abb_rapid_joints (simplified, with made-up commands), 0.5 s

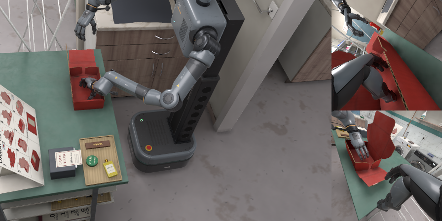R joints 13 62 -24 108 77 -53 -3, 535 -253 131, -13 20 -97, 83 56 1, 64, tips 17 6 123, 27 87 124, 6 87 125, -16 87 121. L joints 36 41 -58 89 73 -37 -58, 578 68 20, 34 -4 -94, -1 100 -5, 76, tips 14 -1 124, 28 -93 124, 6 -93 125, -17 -94 121. Torso joints 799. Base. Camera 783 1263 1580, -31 -52 -79, -95 25 20
T_ROB_R: MoveAbsJ [13.0,61.6,-24.1,108.4,76.9,-53.2,-3.4], v10, fine, tool0;
T_ROB_R: g_MoveTo 64.2;
T_ROB_R: Set_thumb [16.7,6.4,123.3];
T_ROB_R: Set_index [27.3,87.3,124.3];
T_ROB_R: Set_middle [5.6,87.0,124.7];
T_ROB_R: Set_ring [-16.2,87.0,121.0];
T_ROB_L: MoveAbsJ [36.1,41.2,-58.4,89.1,73.3,-36.8,-58.1], v10, fine, tool0;
T_ROB_L: g_MoveTo 76.1;
T_ROB_L: Set_thumb [14.1,-0.6,123.7];
T_ROB_L: Set_index [27.8,-92.9,124.2];
T_ROB_L: Set_middle [5.6,-93.4,124.8];
T_ROB_L: Set_ring [-16.8,-94.4,121.5];
Set_torso [799.3];
Set_base [0.0,0.0,0.0];

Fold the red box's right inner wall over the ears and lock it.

T_ROB_R: MoveAbsJ [13.5,55.8,-27.6,98.3,78.6,-50.3,-12.0], v150, fine, tool0;
T_ROB_R: g_MoveTo 75.8;
T_ROB_R: Set_thumb [16.7,0.4,123.3];
T_ROB_R: Set_index [28.3,93.3,124.3];
T_ROB_R: Set_middle [5.6,93.0,124.7];
T_ROB_R: Set_ring [-17.2,93.0,120.9];
T_ROB_L: MoveAbsJ [36.1,40.1,-58.9,86.8,74.4,-36.7,-59.9], v20, fine, tool0;
T_ROB_L: g_MoveTo 78.0;
T_ROB_L: Set_thumb [17.1,0.5,123.7];
T_ROB_L: Set_index [27.8,-93.5,124.8];
T_ROB_L: Set_middle [5.6,-94.5,124.8];
T_ROB_L: Set_ring [-16.7,-94.6,121.5];
